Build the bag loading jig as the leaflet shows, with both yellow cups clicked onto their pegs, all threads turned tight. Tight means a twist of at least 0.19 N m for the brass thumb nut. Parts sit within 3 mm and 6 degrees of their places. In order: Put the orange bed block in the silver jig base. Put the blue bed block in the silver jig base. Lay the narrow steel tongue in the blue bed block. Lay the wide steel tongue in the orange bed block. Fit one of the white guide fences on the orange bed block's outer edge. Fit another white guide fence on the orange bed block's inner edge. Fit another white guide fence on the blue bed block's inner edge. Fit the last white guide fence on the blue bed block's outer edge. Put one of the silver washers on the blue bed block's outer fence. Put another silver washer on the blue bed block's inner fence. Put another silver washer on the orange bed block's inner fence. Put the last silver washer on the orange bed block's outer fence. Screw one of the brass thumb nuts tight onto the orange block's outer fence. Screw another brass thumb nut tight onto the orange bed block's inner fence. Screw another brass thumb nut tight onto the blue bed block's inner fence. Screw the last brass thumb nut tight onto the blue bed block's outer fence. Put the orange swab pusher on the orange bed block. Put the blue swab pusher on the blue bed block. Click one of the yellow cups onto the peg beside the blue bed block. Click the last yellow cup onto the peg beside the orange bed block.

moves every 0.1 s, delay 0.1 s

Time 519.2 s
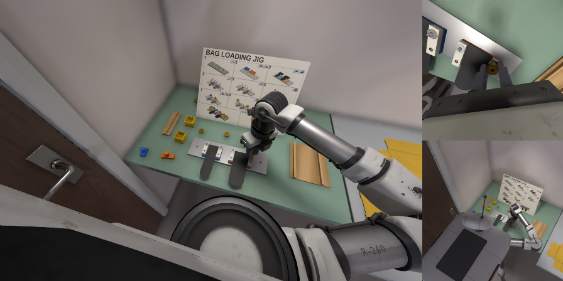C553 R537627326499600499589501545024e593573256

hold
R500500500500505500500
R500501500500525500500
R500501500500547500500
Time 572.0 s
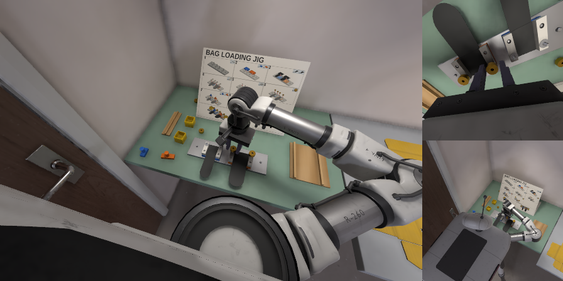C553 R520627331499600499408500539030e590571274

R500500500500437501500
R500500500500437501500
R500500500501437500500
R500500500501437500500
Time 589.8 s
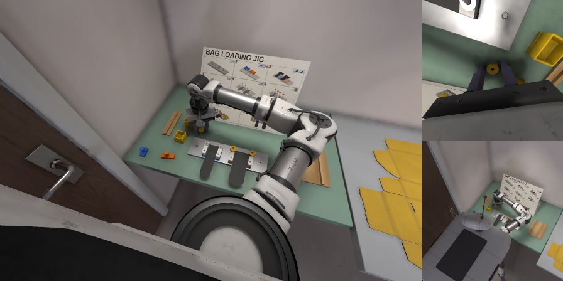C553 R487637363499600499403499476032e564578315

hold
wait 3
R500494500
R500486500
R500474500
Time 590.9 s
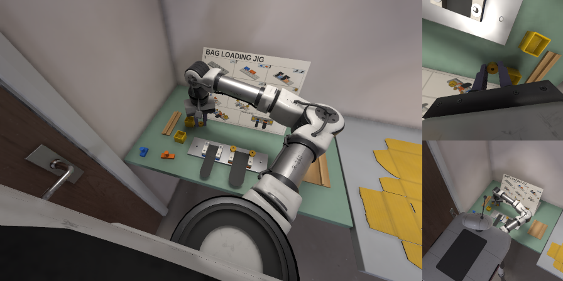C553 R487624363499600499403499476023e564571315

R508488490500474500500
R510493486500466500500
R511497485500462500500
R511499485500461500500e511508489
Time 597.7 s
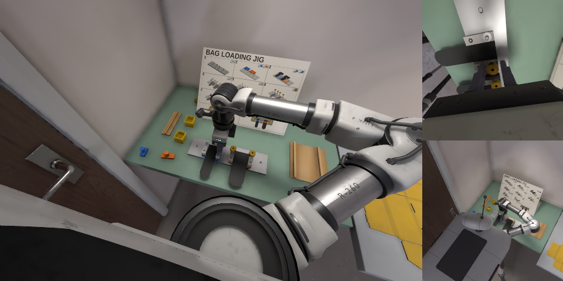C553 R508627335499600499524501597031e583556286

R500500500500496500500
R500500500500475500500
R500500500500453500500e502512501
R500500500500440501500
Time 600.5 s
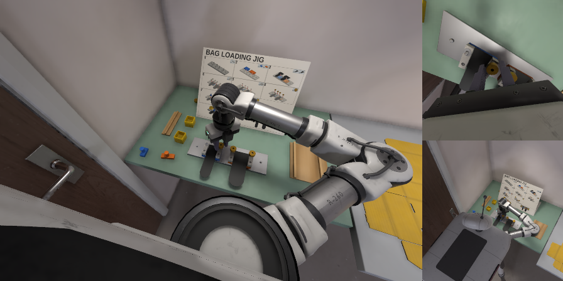C553 R508627335499600499584501554030e585575287

R500500500500485500500
hold
R500500500500500500500
hold
R500500500500500500470
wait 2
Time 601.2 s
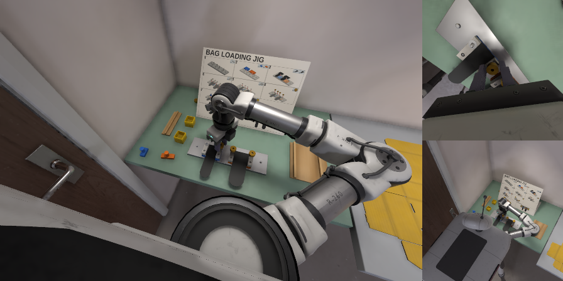C553 R508627335499600499569502572030e585575287

hold
hold
hold
R500500500500504500500
R500500500500525500500e501502499
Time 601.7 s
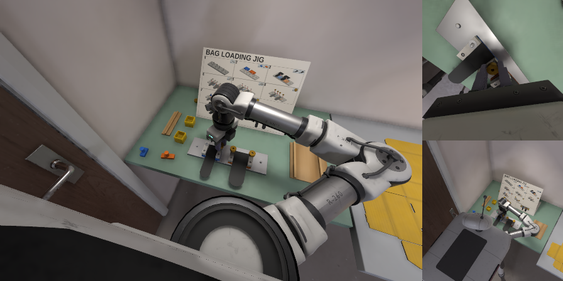C553 R508627335499600499569502572023e584575287

R500500500500547500500
R500500500500560500500
R500500500499562500500
R500500500499563500500e499497501
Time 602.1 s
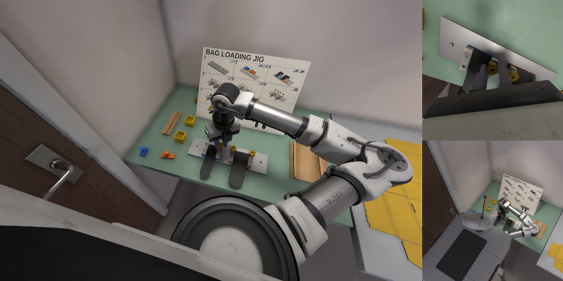C553 R508626335499600499597501526023e585574287

R500500500499563500500
R500500500499563500500
R500500500499563499500
R500500500499563499500
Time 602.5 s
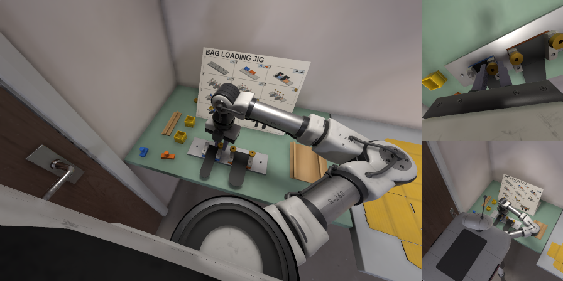C553 R508627335499600499581501442023e585573287

R500500500499563500500e501496499
R500500500499563500500
R500500500499563499500
R500500500499563499500
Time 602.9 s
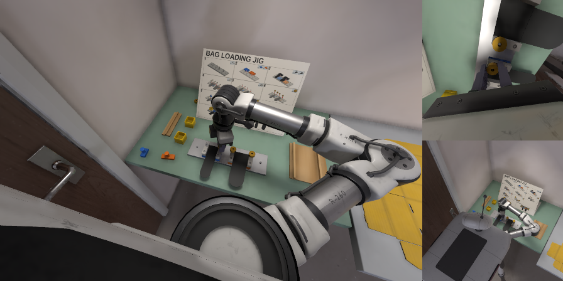C553 R508628335499600499506499400023e585572287

R500500500499563500500
R500500500499563500500
R500500500499563500500
R500500500499563500500e499496500
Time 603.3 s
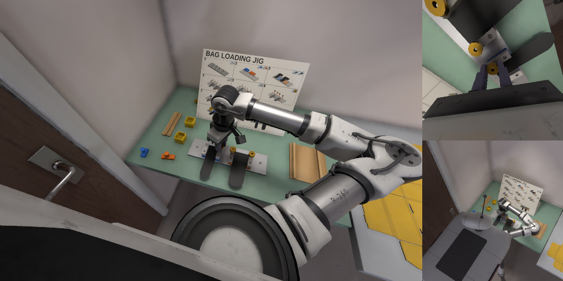C553 R508628335499600499427499432023e585569287

R500500500499563500500
R500500500499563500500
R500500500499564500500
R500500500499563500500
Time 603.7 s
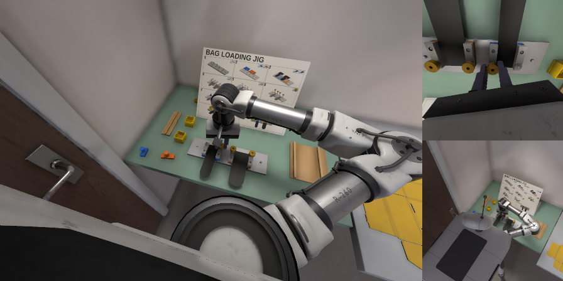C553 R508627335499600499401499514023e584565286

R500500500499563500500e499494500
R500500500499563500500
R500500500499563499500
R500500500499563499500
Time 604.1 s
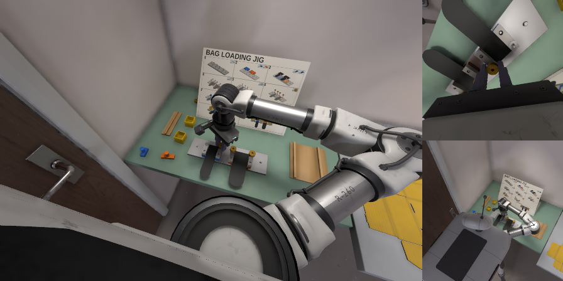C553 R508627335499600499448500585023e584562286

R500500500499559500500
R500500500499539500500
hold
hold
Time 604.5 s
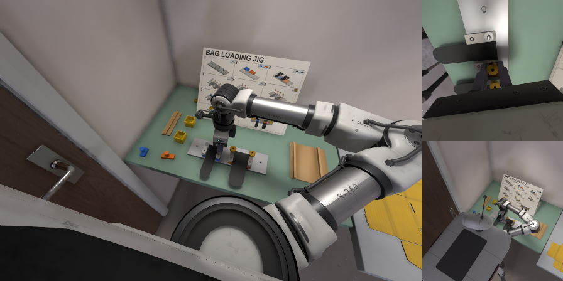C553 R508627335499600499522501598023e583557286

hold
R500500500499500500510
R500500500499500500507
hold
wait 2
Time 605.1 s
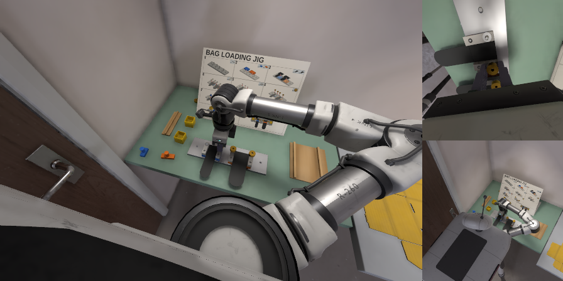C553 R508627335499600499524501597032e583557286

hold
R500500500500487500500
R500500500500463500500e502511501
R500500500501445500500
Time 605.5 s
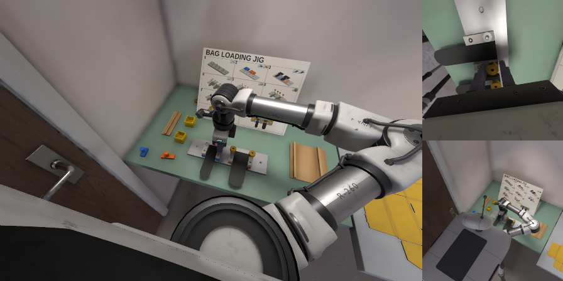C553 R508627335499600499518501598030e583557286

R500500500501438501500
R500500500500437500500
R500500500500437500500
R500500500500437500500
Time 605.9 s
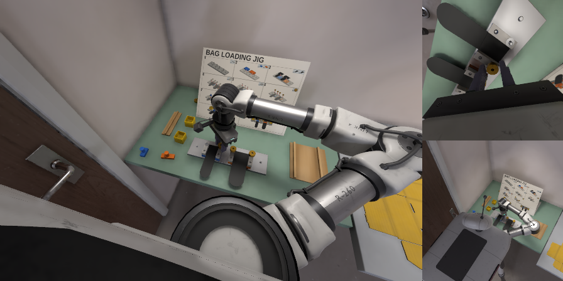C553 R508627335499600499441500580030e584562286

R500500500501437501500e501512500
R500500500501437501500
R500500500501437500500
R500500500500437500500
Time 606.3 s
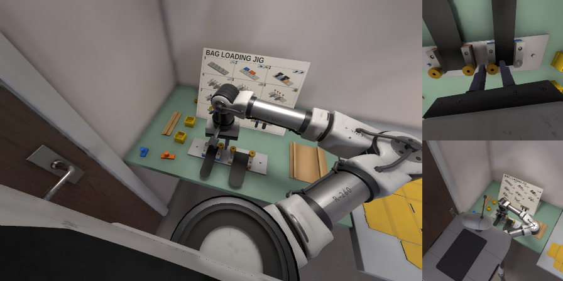C553 R508627335499600499400499505030e584566287

R500500500500437500500e500508501
R500500500500437500500
R500500500501437500500
R500499500500437501500
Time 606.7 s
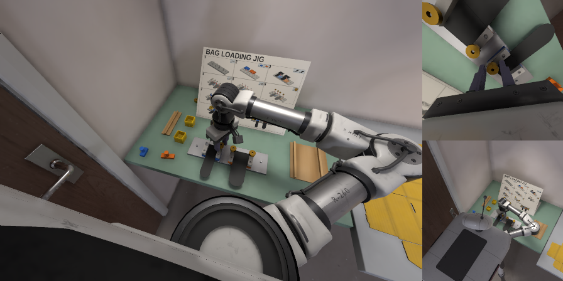C553 R508626335499600499433499426030e584568287

R500500500500438501500
R500500500500438500500
R500500500501437500500e501509500
R500500500501437500500
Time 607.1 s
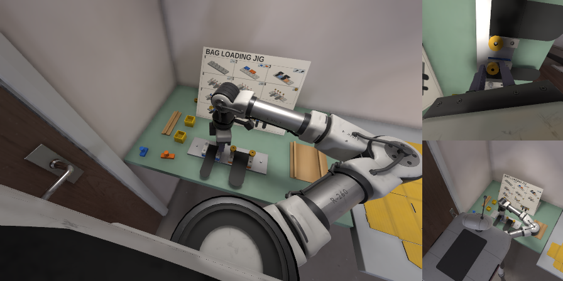C553 R508626335499600499504499400030e585570287

R500501500500437500500
R500501500500437500500
R500500500500437501500
R501499500500437501500e500506500
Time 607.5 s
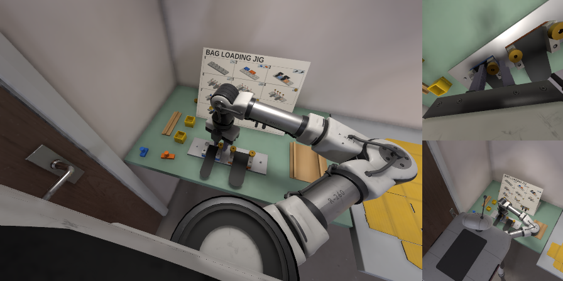C553 R508627335499600499586500449030e585573287

R500500500500437500500
R500500500501437500500
R500500500501437500500
R500500500500450500500
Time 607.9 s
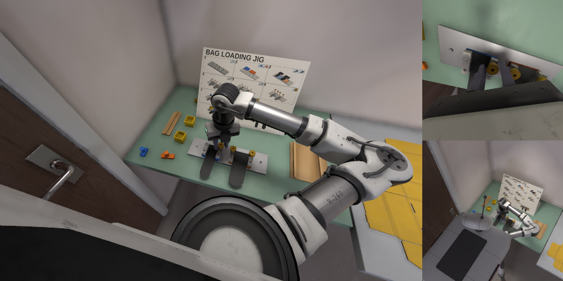C553 R508627335499600499594501534030e585575287

R500500500500474500500
R500500500500492500500
hold
hold
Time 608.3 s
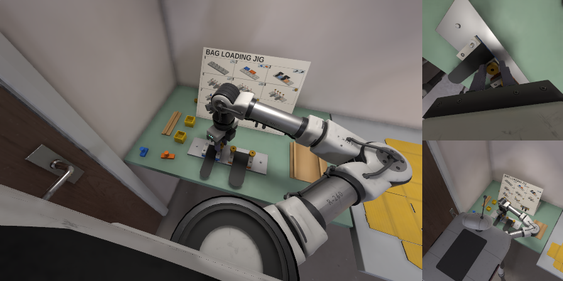C553 R508627335499600499569502572030e585575287

R500500500500501500470
hold
hold
hold
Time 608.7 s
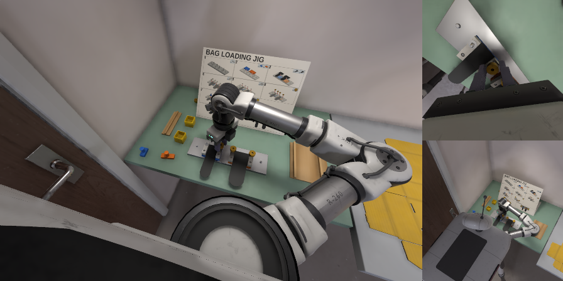C553 R508627335499600499569502572030e585575287

hold
hold
R500500500500513500500e500504500
R500500500500536500500
